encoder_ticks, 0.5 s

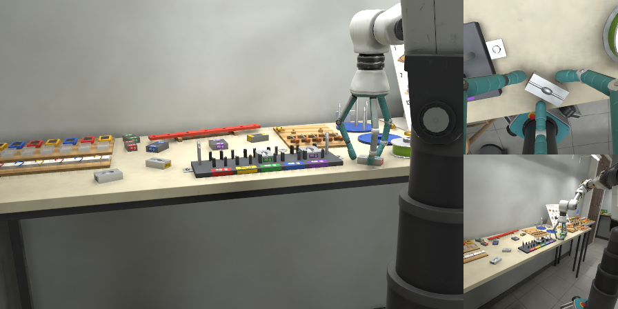R joints 30 90 -76 142 51 -64 -126, 274 -361 16, 0 1 -100, -99 -14 0, 45, tips 0 -29 199, 25 15 199, -25 14 200. Torso joints 419. Base. Camera -183 697 342, 61 -75 -27, -78 -63 -3
2390,3071,1188,3665,2623,1323,613,45,0,-29,199,25,15,199,-25,14,200,419,0,0,2048

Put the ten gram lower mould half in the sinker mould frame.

2390,3071,1188,3665,2622,1324,613,31,0,-24,199,17,10,201,-18,10,201,419,0,0,2048
